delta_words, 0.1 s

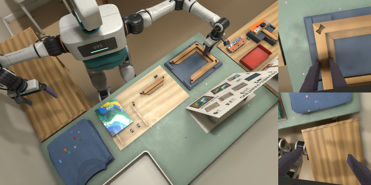R -567 820 302, 0 100 0, -96 0 -29, 128. L 417 988 685, 0 100 1, -79 0 -61, 26. Base. Camera 1027, -5 93 37, 100 5 0

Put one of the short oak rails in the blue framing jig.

R right 0 L right 1 down 1 near 1 tipaway 0 open 15 B500500500
